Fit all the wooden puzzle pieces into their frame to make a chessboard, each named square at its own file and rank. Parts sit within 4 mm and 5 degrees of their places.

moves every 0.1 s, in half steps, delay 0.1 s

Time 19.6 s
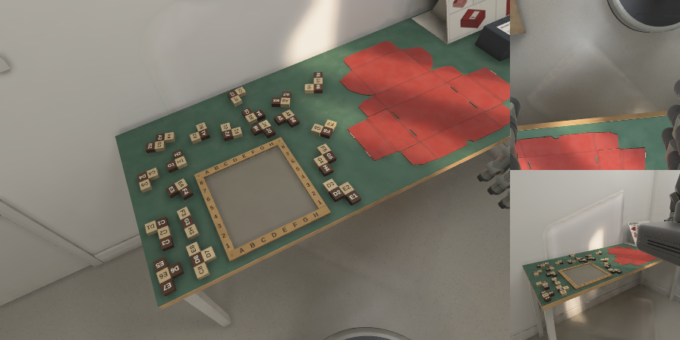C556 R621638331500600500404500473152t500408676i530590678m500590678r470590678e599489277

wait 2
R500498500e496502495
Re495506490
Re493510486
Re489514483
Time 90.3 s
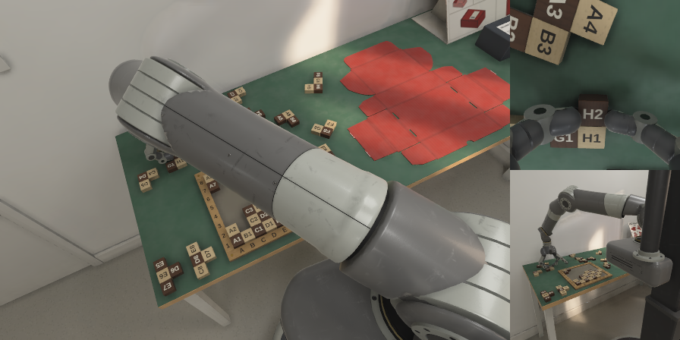C556 R420689393502600501590498543021t500475658i530625657m500519660r470623658e466570322

hold
hold
hold
R501490498
R501478498
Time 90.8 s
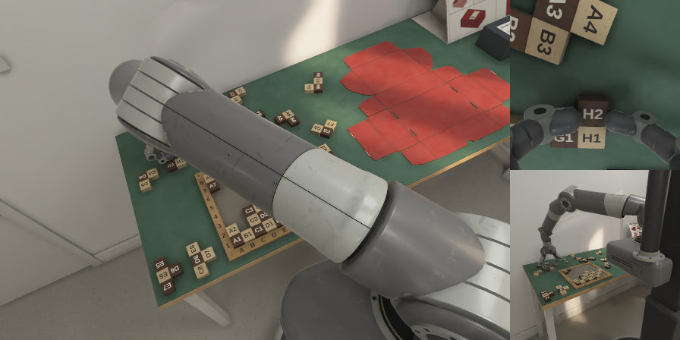C556 R420689393502600501590498543021t500475658i530626655m500519660r470626655e466570322

R500466500
R503458499
R524460489
R547466478
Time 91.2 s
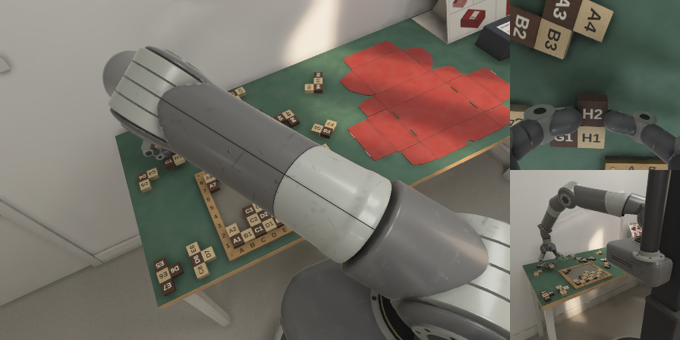C556 R420683392502600501590498543021t500474658i530626655m500519660r470626655e467564321

R571476468
R587484461
R592492457
R592496457e521442478
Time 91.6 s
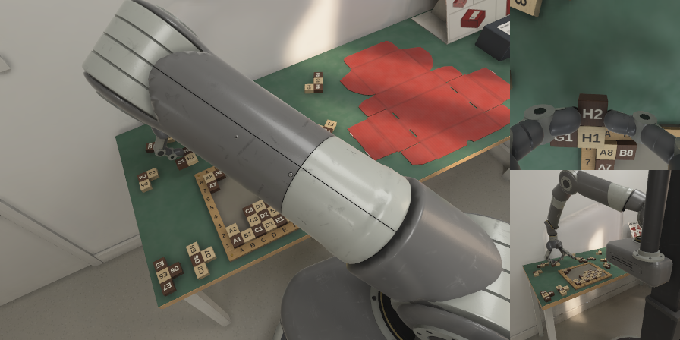C556 R435677386502600502590498543021t500474658i530626655m500519660r470626655e471548316

R593500460e523448484
R593500460e529450492
R594500458e534452496
R594500458
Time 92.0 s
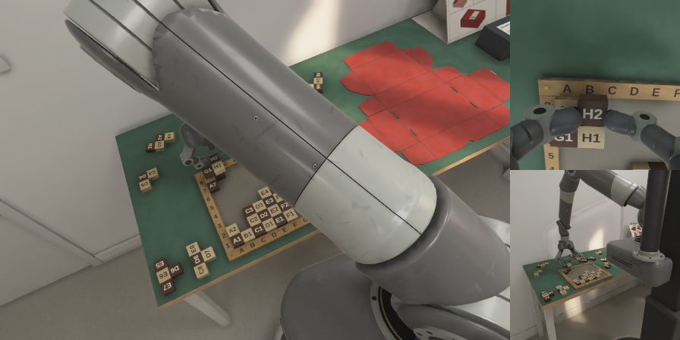C556 R455677377501600502590498543021t500474658i530626655m500519660r470626655e477535313

R592498457
R594498458
R594500458
R592500457
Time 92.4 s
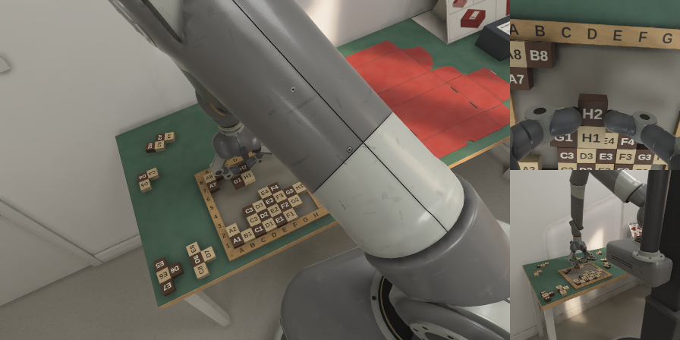C556 R477677368502600502590498543021t500474658i530626655m500519660r470626655e486525313

R592502457
R594504458
R593510460
R587514461
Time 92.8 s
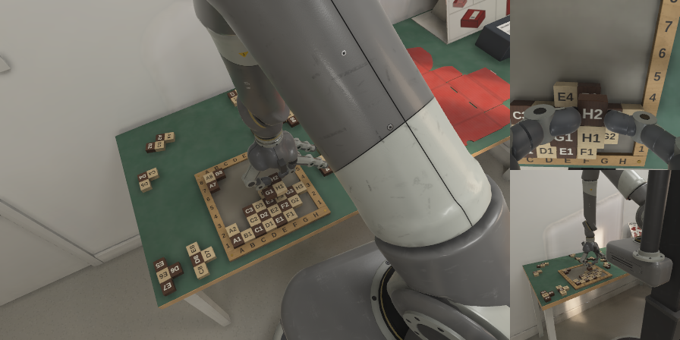C556 R498677358502600502590498543021t500474658i530626655m500519660r470626655e498518317

R566516469
R544514481
R524510489
R513504494
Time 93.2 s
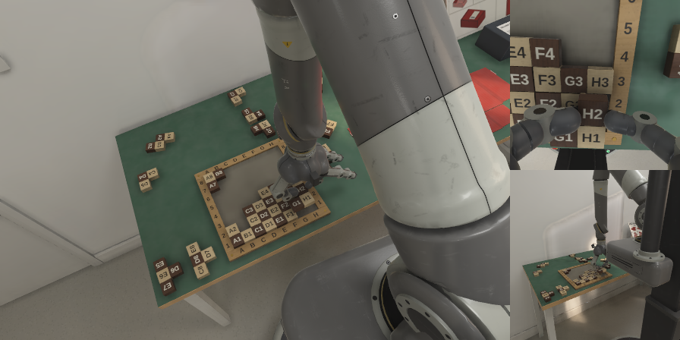C556 R513680352502600501590498543021t500474658i530626655m500519660r470626655e510516325

hold
hold
hold
R500504500
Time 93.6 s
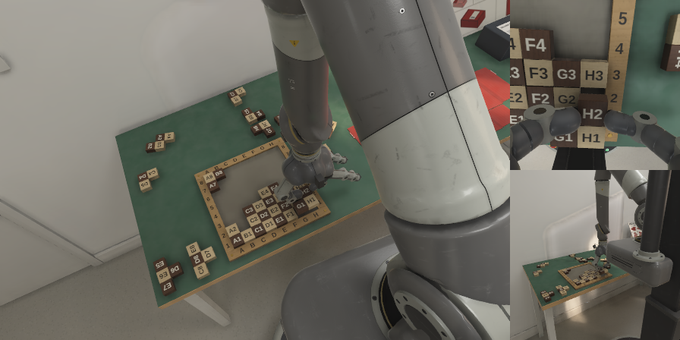C556 R514681351502600501590498543021t500474658i530626655m500519660r470626655e511516326

R502508501497500501500
R501510503496500502500
R499510502498500503500
R500510500
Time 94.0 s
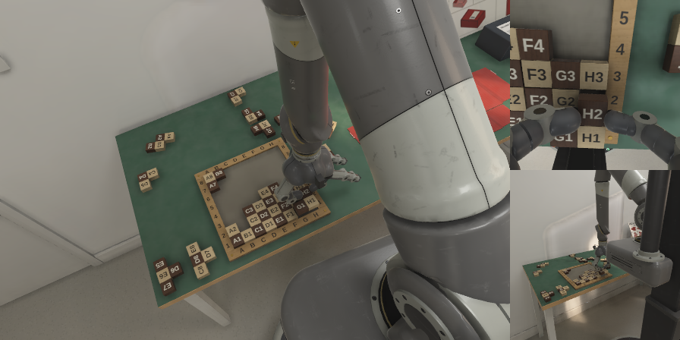C556 R514682351502600500590499543021t500474658i530626655m500519660r470626655e512517328

R500510500
R499512502
R497510501
R498506499
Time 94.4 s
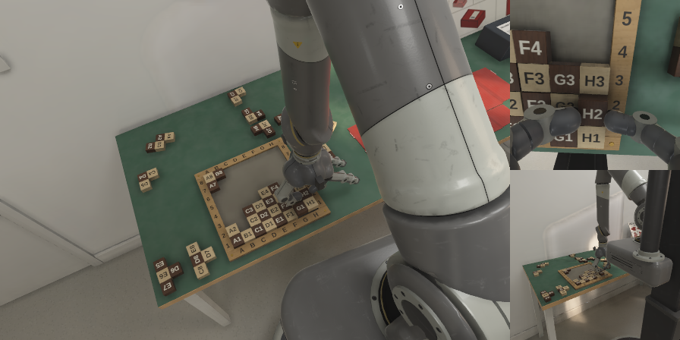C556 R514685351501600499590500543021t500474658i530626655m500519660r470626655e513519331

R501504498
R503504499
hold
hold
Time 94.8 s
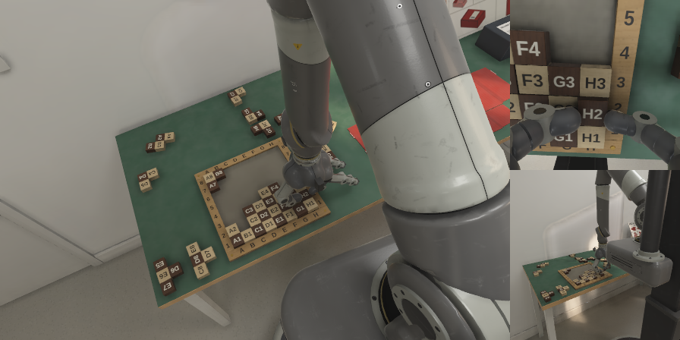C556 R514686351501600499590500543021t500474658i530626655m500519660r470626655e513520332

R500500500t500507497m500489495
R500502500t500503499m500495498
Rt500499500m500501500
R500498500t500498500m500502500
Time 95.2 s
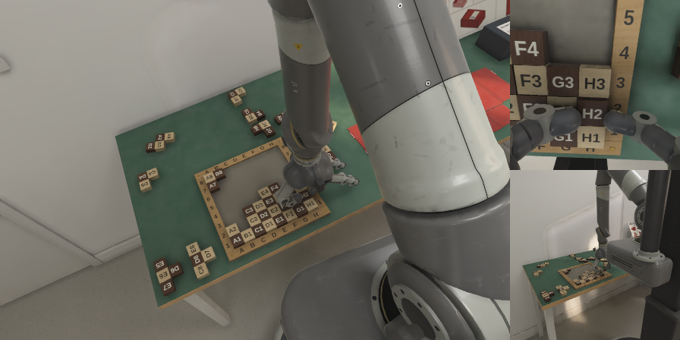C556 R514687351501600499590500543021t500474659i530626655m500519660r470626655e514520332

R500484500t500496500m500504500
R497470498t500492500m500510500r500500501
R483466489500490500500t500490500i500499501m500514500r500499501
R468470479500476500500m500511500
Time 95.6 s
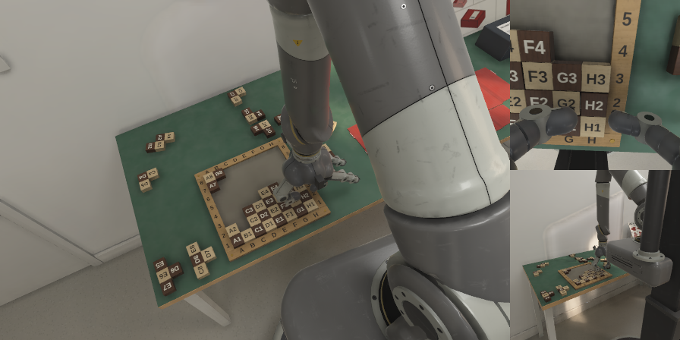C556 R513682351500600500590500544033t500469658i530626655m500525660r470627655e513518329

R448480471501462498500r500499501
R434490462501452498500t500498500i500499501
R427496458501448498500
R427500458500448500500r500499501
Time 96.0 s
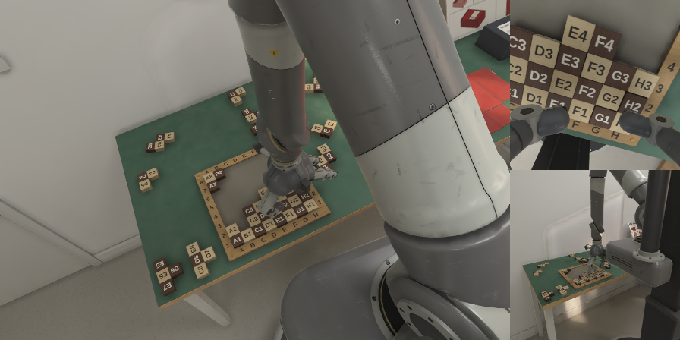C556 R501678343501600501572499570047t500463658i530625656m500534660r470625656e506514319

R426502456500448500500
R426502456500448500500
R427502458500448500500
R427502458500448500500
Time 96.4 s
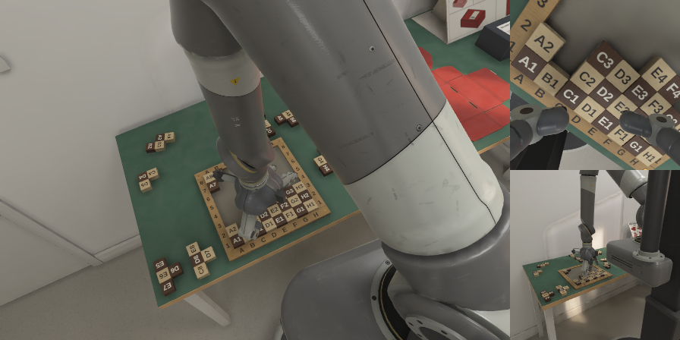C556 R485679333501600501538498593047t500463658i530625657m500534660r470625657e496514310

R427502458500448500500
R427502458500448500500
R427504458501448503500
R429506459501448503500
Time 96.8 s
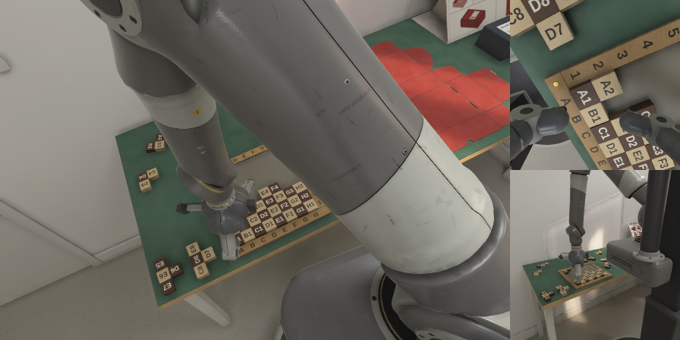C556 R468679324501600502497498600047t500463658i530625657m500534660r470625657e488516300

R432512461500452500500
R439516465500458500500
R452518471499466502500
R467516481501476503500
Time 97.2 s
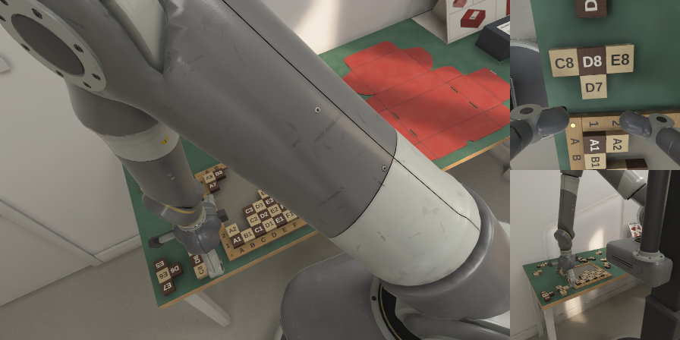C556 R454682315500600502463498593047t500463658i530625657m500534660r470625657e482519294

R484510492502488501500
R494502498
R500500500499500502500
hold
